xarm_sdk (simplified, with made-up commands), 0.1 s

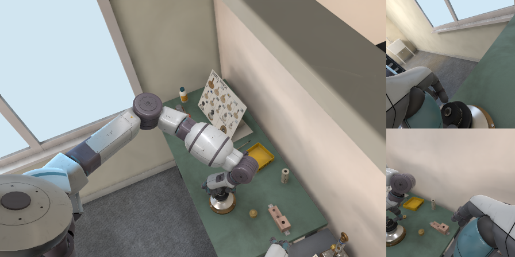R 595 -194 316, -12 45 -88, 97 26 0, 119, tips 21 -14 152, 30 130 154, 6 130 155. L 619 182 107, 0 1 -100, 88 -48 0, 30, tips 24 -23 133, 25 -93 135, 9 -54 92. Camera 399 -511 1438, 15 62 -77, 90 -40 -15
right.set_servo_cartesian([594.7, -194.5, 316.1, -179.9, -28.1, 104.9])
right.set_gripper_position(850)
right.move_thumb(21.3, -13.6, 151.9)
right.move_index(29.9, 129.6, 153.6)
right.move_middle(5.8, 130.3, 154.5)
left.set_servo_cartesian([619.4, 182.3, 106.7, -179.8, -0.3, 61.0])
left.set_gripper_position(211)
left.move_thumb(23.9, -23.4, 133.3)
left.move_index(24.5, -92.7, 134.7)
left.move_middle(8.9, -54.1, 91.9)

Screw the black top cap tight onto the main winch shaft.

right.set_servo_cartesian([594.8, -194.0, 316.3, -179.9, -28.1, 104.9])
right.move_thumb(21.2, -13.5, 151.9)
left.set_servo_cartesian([622.0, 181.0, 107.7, -180.1, 0.1, 82.6])
left.set_gripper_position(210)
left.move_thumb(24.3, -23.0, 133.1)
left.move_index(24.2, -93.1, 134.6)
left.move_middle(8.9, -54.0, 92.3)
